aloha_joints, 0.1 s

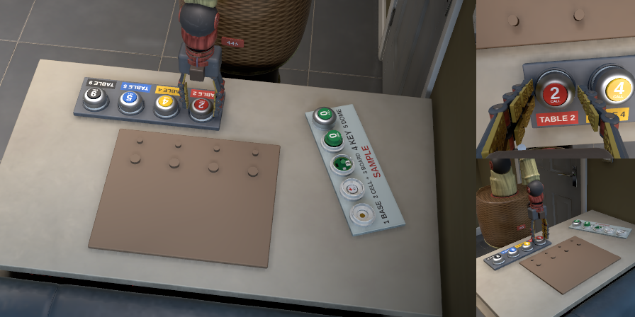R joints 4 8 47 104 0 22 -6, 462 -28 52, 0 0 -100, 3 -100 0, 65. Torso joints 252. Base. Camera 1612 243 1426, -59 -9 -80, -18 98 2
[0.066, 0.142, 0.813, 1.807, 0.000, 0.379, -0.098, 0.49, 0.252, 0.000, 0.000, 0.000]

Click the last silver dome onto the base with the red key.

[0.066, 0.119, 0.799, 1.820, 0.000, 0.403, -0.098, 0.49, 0.252, 0.000, 0.000, 0.000]
